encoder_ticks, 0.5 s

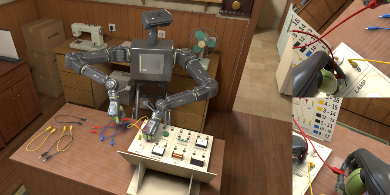R joints 104 53 -115 124 55 -54 105, 457 -140 909, -4 39 -92, 97 -21 -13, 1, tips 18 35 106, 19 57 107, 6 45 62, -10 43 56, -22 42 51. L joints 80 28 -98 98 54 -51 53, 502 7 827, -6 -4 -100, -85 52 4, 0, tips 10 -40 122, 18 -47 121, 7 -45 63, -10 -43 56, -22 -42 51. Torso joints 379. Base. Camera 1494 67 1827, -81 -6 -58, -8 100 1
3230,2652,738,3461,2676,1428,3247,1,18,35,106,19,57,107,6,45,62,-10,43,56,-22,42,51,2962,2364,929,3163,2667,1462,2651,0,10,-40,122,18,-47,121,7,-45,63,-10,-43,56,-22,-42,51,379,0,0,2048

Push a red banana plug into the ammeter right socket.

3231,2650,739,3460,2679,1428,3247,0,19,46,100,20,47,102,6,44,63,-10,43,56,-21,42,51,2980,2366,919,3155,2681,1468,2646,8,15,-29,124,16,-65,125,7,-44,71,-10,-41,61,-21,-40,56,378,0,0,2048
